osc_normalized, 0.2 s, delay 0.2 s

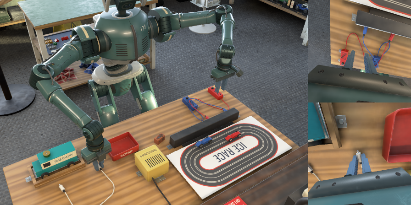R 509 -378 832, 0 0 -100, -15 99 0, 13. L 464 294 945, -1 0 -100, 0 -100 0, 28. Base. Camera 1328 -615 1842, -66 41 -63, 52 85 0

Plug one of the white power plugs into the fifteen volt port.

[0.001, 0.001, 0.144, 0.000, 0.000, 0.000, 1.00, 0.000, 0.000, 0.000, 0.000, 0.000, 0.000, 0.48, 0.000, 0.000, 0.000]
